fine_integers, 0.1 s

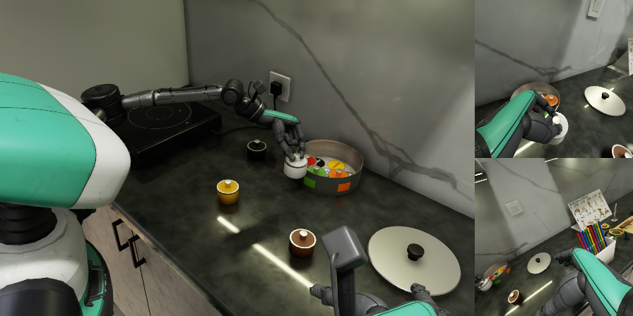R 454 -220 1170, 22 77 -59, 95 -31 -5, 96, tips 15 -12 123, 21 106 124, 4 106 125, -13 107 122, -28 104 102. L 603 269 1014, 13 -65 -75, -98 -20 0, 2, tips 15 -35 125, 16 -61 126, 7 -44 65, -10 -42 58, -22 -41 53. Base. Camera 223 -429 1552, 25 78 -58, 95 -30 1
45368,-22030,117006,-19511,-13828,-9443,9600,1495,-1204,12306,2112,10565,12424,395,10633,12532,-1255,10668,12163,-2813,10437,10222,60264,26867,101356,19966,-16356,7500,241,1538,-3525,12481,1570,-6096,12568,656,-4435,6529,-996,-4223,5795,-2178,-4074,5296,0,0,0

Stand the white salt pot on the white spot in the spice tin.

45359,-22038,117017,-19504,-13830,-9443,9600,1492,-1200,12307,2113,10562,12425,393,10631,12533,-1256,10666,12164,-2814,10435,10224,65759,29189,101158,20652,-15793,7802,0,1635,-4256,12278,1675,-5318,12355,650,-4430,6506,-1000,-4237,5759,-2161,-4074,5258,-24,6,0
